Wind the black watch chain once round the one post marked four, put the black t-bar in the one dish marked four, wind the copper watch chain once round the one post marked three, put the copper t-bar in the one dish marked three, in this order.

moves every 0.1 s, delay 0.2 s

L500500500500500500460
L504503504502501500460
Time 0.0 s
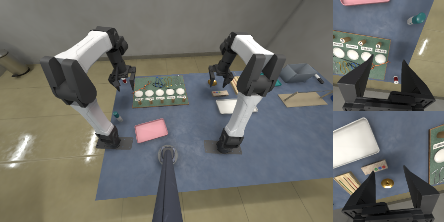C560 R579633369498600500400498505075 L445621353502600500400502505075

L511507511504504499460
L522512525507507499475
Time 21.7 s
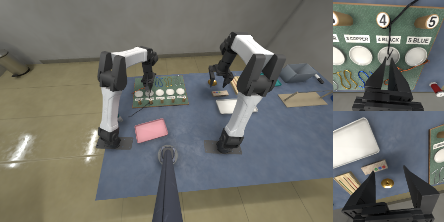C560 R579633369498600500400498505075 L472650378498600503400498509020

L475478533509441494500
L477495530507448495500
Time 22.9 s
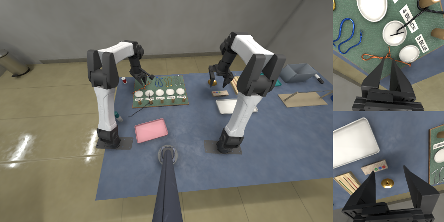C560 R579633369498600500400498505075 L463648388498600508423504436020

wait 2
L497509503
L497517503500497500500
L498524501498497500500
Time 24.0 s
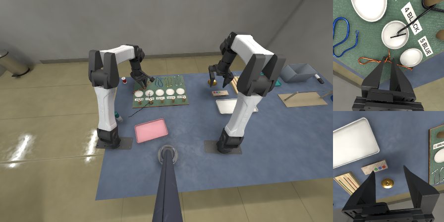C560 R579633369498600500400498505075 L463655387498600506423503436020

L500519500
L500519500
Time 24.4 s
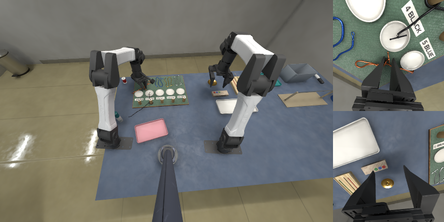C560 R579633369498600500400498505075 L463657387498600507423503436020

L499517498497498499480
hold
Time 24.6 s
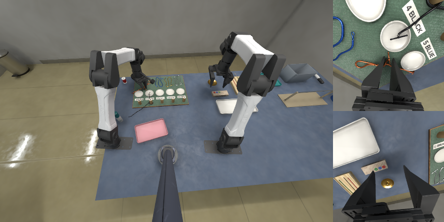C560 R579633369498600500400498505075 L463657387499600507423503436020

hold
hold
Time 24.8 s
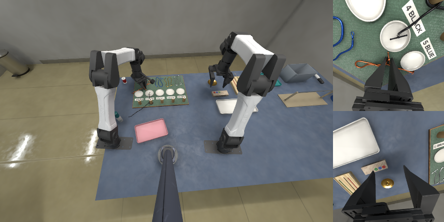C560 R579633369498600500400498505075 L462657387499600506423503436002

hold
hold
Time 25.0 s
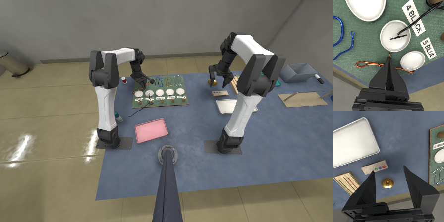C560 R579633369498600500400498505075 L462657387499600506423503436002

L497494493499498499507
L493471488500499499500
L487449484503501499500
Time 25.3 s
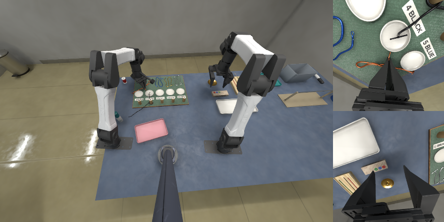C560 R579633369498600500400498505075 L462657387499600506423503436002

L479427480507503498500
L469409480513504498500
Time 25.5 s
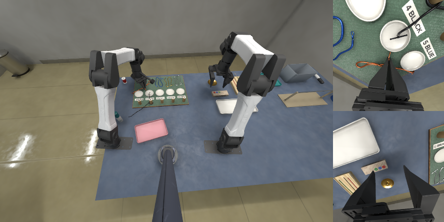C560 R579633369498600500400498505075 L462656386499600506423503436003

L460403477516504499500
L452404473516504501500
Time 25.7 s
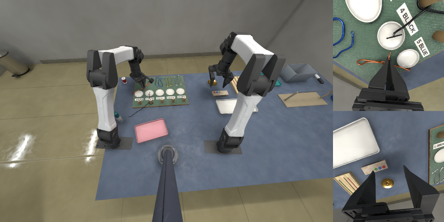C560 R579633369498600500400498505075 L460647385499600510423506436003

L448409470516504503500
L450412470517505504500
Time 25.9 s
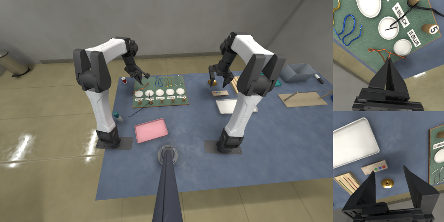C560 R579633369498600500400498505075 L455632384501598521423514438003

L457409474520508506500
L470402479525511506500
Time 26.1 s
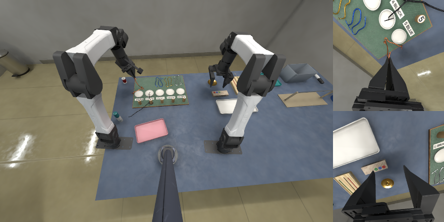C560 R579633369498600500400498505075 L447619381500595530423519439003

L484398480528515507500
L501401479529519508500
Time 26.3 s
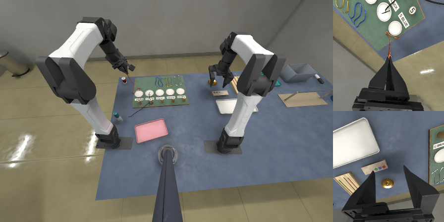C560 R579633369498600500400498505075 L441607378499592539422523442003

L515409478528522508500
L528426477525525508500
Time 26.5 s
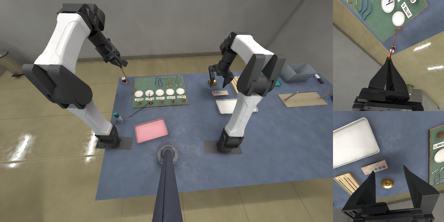C560 R579633369498600500400498505075 L439592378499585553418529451003

L539444476520527509500
L547468476514530510500
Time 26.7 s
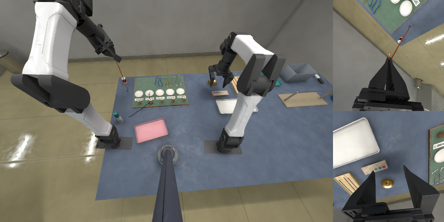C560 R579633369498600500400498505075 L441577376502575566413533464003

L553485477511532511500
L564496477509536512500
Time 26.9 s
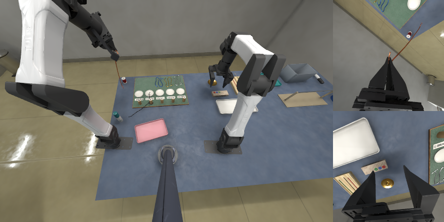C560 R579633369498600500400498505075 L448570373509569572408533479003

L576501477509540513500
L587500476510544514500
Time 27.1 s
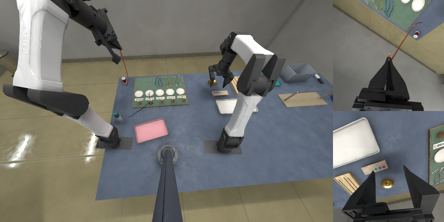C560 R579633369498600500400498505075 L457568370517567572405530495003

L594498476513545513500
L596499475514545512500
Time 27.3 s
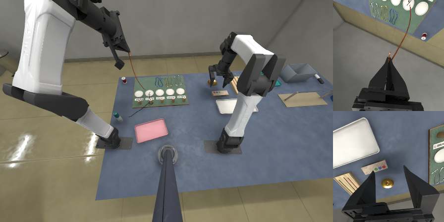C560 R579633369498600500400498505075 L468569365529567569404525515003

L596499474516543510500
L593498471516539507500
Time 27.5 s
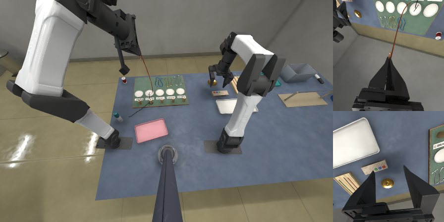C560 R579633369498600500400498505075 L483569359541566563410519538003

L589496471516535504500
L580494475515530501500
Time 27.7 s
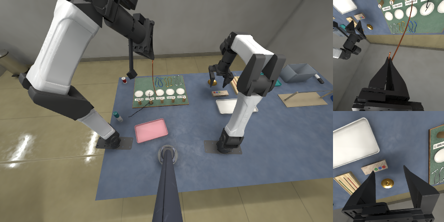C560 R579633369498600500400498505075 L497571354551566556420513558003

L570496480514525500500
L559509485510521502500
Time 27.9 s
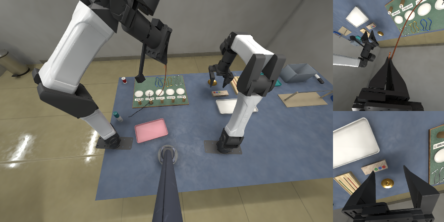C560 R579633369498600500400498505075 L510571348559564549432508573003

L549526486506518507500
L536547488501515513500
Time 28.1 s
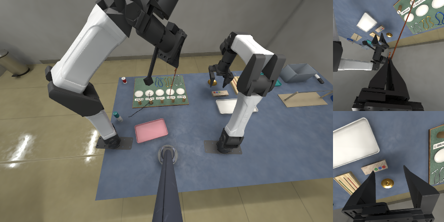C560 R579633369498600500400498505075 L520571344565562544441504581003

L524561489497513518500
L514557493496510519500
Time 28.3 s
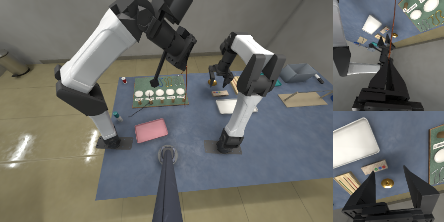C560 R579633369498600500400498505075 L526574342566563540448501585003

L509545496496508517500
L505530497
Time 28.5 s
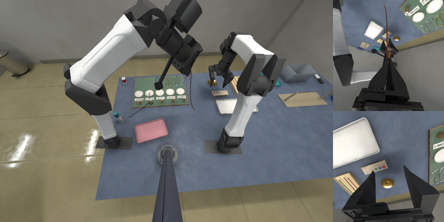C560 R579633369498600500400498505075 L529582340563569536453498588003

hold
hold
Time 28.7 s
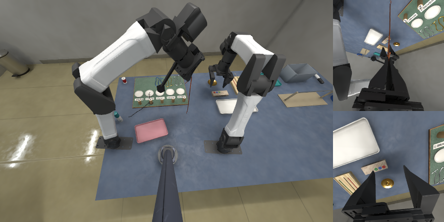C560 R579633369498600500400498505075 L530588341559574533455496589003

hold
hold
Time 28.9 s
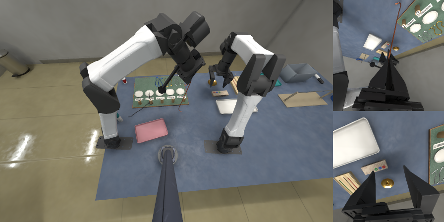C560 R579633369498600500400498505075 L530591341556576532456496590003

hold
hold
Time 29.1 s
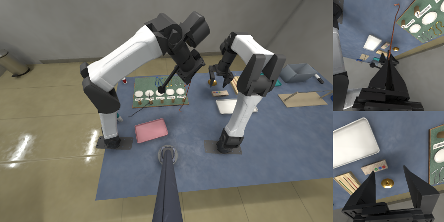C560 R579633369498600500400498505075 L530591341556576532456495590003

hold
L498493505503501497500
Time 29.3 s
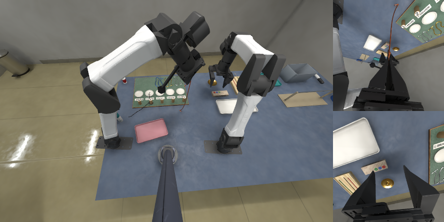C560 R579633369498600500400498505075 L530591341556576532456495590003

L493488514507500494500
L482498521508501497500
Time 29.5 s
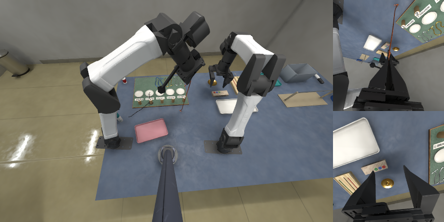C560 R579633369498600500400498505075 L530591341556576532456495590003

L469511525508501500500
L456525531508502505500
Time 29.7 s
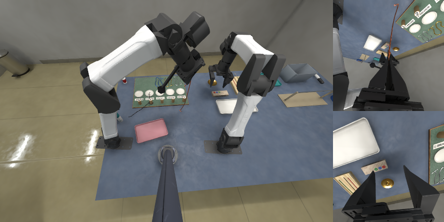C560 R579633369498600500400498505075 L529592342556576533456494589003

L449538533506503509500
L453541533505505511500
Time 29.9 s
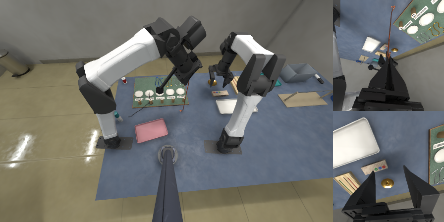C560 R579633369498600500400498505075 L524596345553577534455491589003

L461542533504507511500
L469549536502508513500
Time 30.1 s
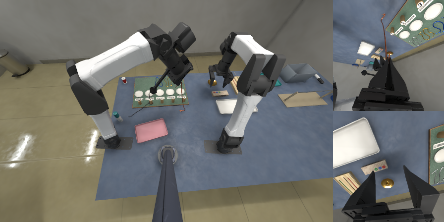C560 R579633369498600500400498505075 L515603349547581536455487588003

L473556538500509515500
L476558540499509515500
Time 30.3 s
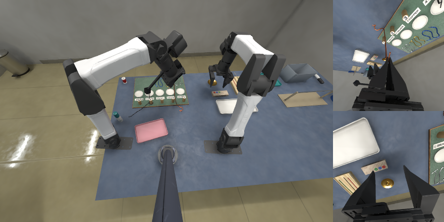C560 R579633369498600500400498505075 L508612354540585535457484589003

L477561540498509516500
L474560531497510515500
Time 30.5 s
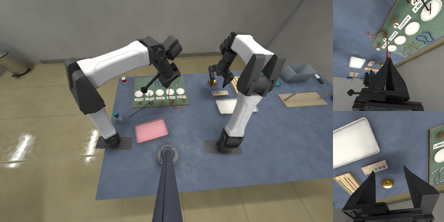C560 R579633369498600500400498505075 L503617358536587534460481590003

L470551519497511513500
L467538505498513511500
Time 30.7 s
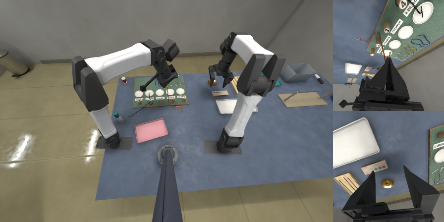C560 R579633369498600500400498505075 L500626364529590532464480591003

L467529492499514509500
L474524478499517508500
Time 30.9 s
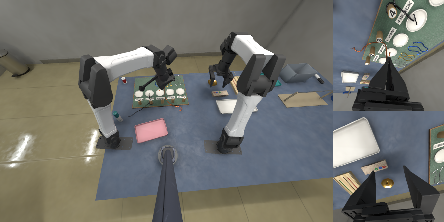C560 R579633369498600500400498505075 L495633366524593529468479593003

L483516468499520507500
L492504464498523506500
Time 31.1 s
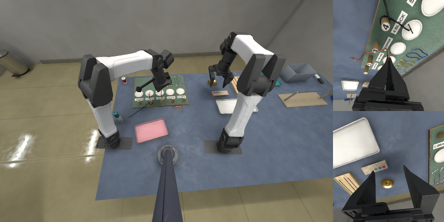C560 R579633369498600500400498505075 L489640364519595525475480595003

L501498463497526506500
L513501464495528508500
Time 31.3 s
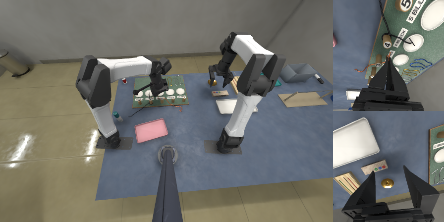C560 R579633369498600500400498505075 L485644359515597520483482597003

L520505467493528511500
L526506474493527512500
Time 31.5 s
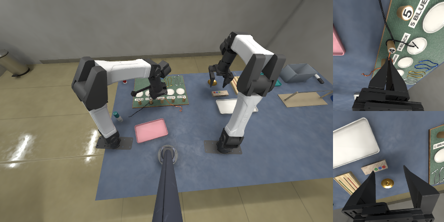C560 R579633369498600500400498505075 L487644355515597518495483598003

L532505485493524512500
L532504504494519510500
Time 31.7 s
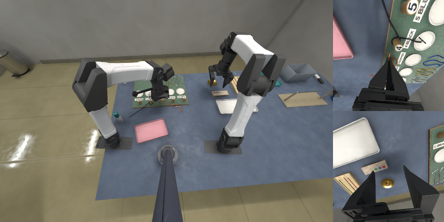C560 R579633369498600500400498505075 L489644350513598514508485599003

L526502519494513509500
L516502530495508508500
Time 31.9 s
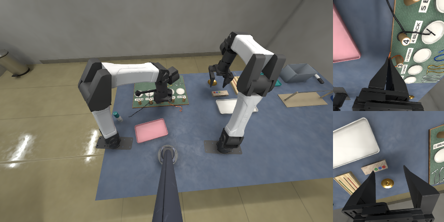C560 R579633369498600500400498505075 L495645348510599510519488597003

L507503535495505507500
L493506536495502507500
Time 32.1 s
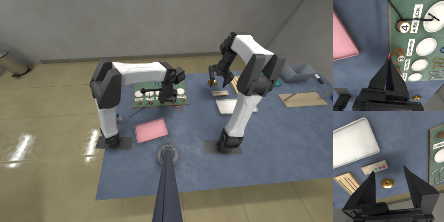C560 R579633369498600500400498505075 L500644352508599509525489596003

L482509536495499507500
L476515536495497506500
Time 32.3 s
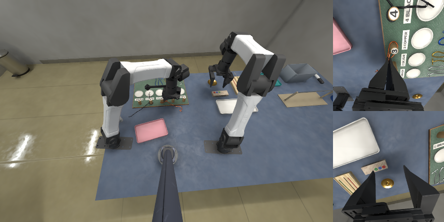C560 R579633369498600500400498505075 L503644357507599508526490596003

L476522536495496505500
L482527540497495503500
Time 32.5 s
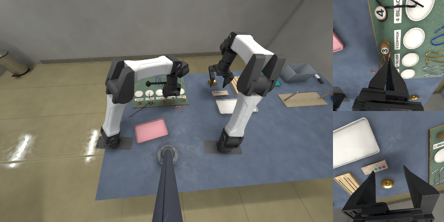C560 R579633369498600500400498505075 L501645363505600508525491596003

L488528544499494500500
L493527541500495499500
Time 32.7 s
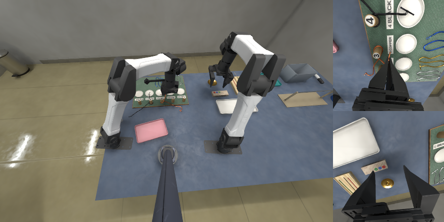C560 R579633369498600500400498505075 L497647368503600507522493597003

L495525533500496498500
L496523522499498499500
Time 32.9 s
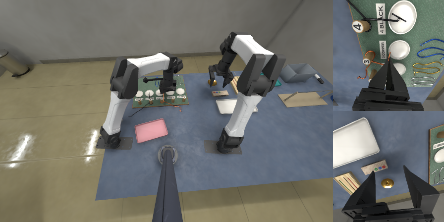C560 R579633369498600500400498505075 L495651374502600506518494598003

L498522512498499500500
L500519506
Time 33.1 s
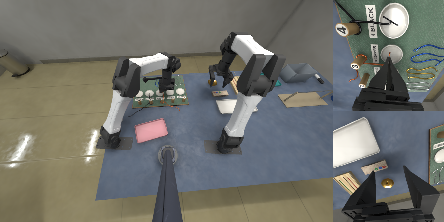C560 R579633369498600500400498505075 L493653378502600506515494599003

L501516504
hold
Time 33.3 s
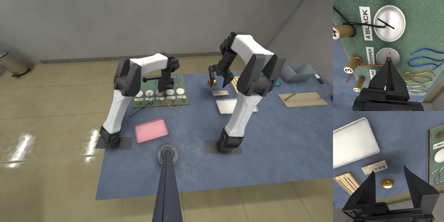C560 R579633369498600500400498505075 L492656379501600505514495599003

hold
L501515504499501499510
hold
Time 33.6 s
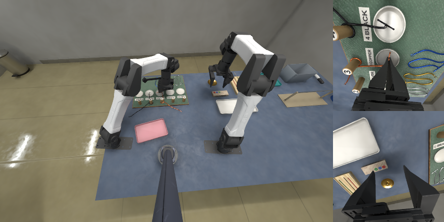C560 R579633369498600500400498505075 L492656379501600505514495599003

hold
hold
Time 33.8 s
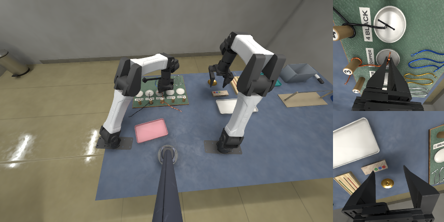C560 R579633369498600500400498505075 L492656379501600504514496599013

L501512506
L498497503500501500500
L495479500
L495460499501500499500
L494442497504500497537
L492428490506500495500
